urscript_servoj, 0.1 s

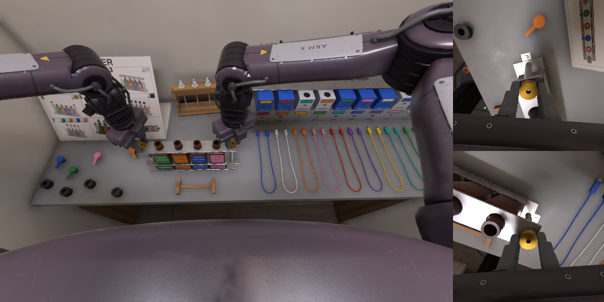R joints 95 15 -109 95 -72 3 140, 449 -25 137, 0 0 -100, 49 -87 0, 25. L joints 109 52 -128 108 -65 4 -147, 447 267 134, 0 0 -100, 94 -33 0, 25. Torso joints 806. Base. Camera 122 0 678, 48 -1 -88, -1 -100 0
servoj([1.6647, 0.2670, -1.8987, 1.6576, -1.2646, 0.0584, 2.4411]) # right
rq_move(197) # right
servoj([1.9010, 0.9140, -2.2308, 1.8866, -1.1328, 0.0707, -2.5600]) # left
rq_move(197) # left
set_torso([0.806])
set_base([0.000, 0.000, 0.0000])

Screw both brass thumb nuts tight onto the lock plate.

servoj([1.6217, 0.2731, -1.8513, 1.6471, -1.3057, 0.0166, 2.7581]) # right
rq_move(255) # right
servoj([1.9214, 0.9031, -2.2639, 1.8855, -1.1121, 0.0820, -2.8876]) # left
rq_move(255) # left
set_torso([0.807])
set_base([0.000, 0.000, 0.0001])
